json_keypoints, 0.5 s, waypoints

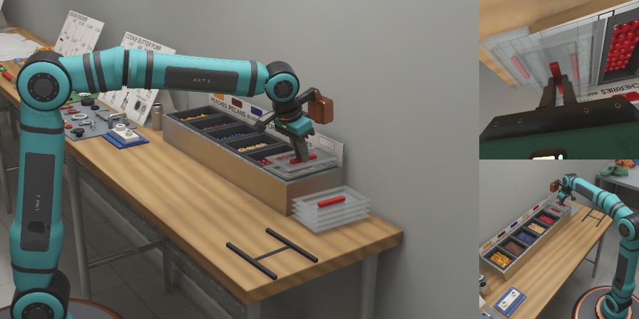R 620 423 148, 19 28 -94, -84 55 0, 13. Camera 1153 -1058 782, -40 83 -38, 90 43 -1
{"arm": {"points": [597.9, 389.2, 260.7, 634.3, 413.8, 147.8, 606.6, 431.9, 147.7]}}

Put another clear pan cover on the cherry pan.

{"arm": {"points": [490.0, 464.1, 246.3, 522.2, 492.7, 133.5, 498.9, 506.5, 133.6]}}
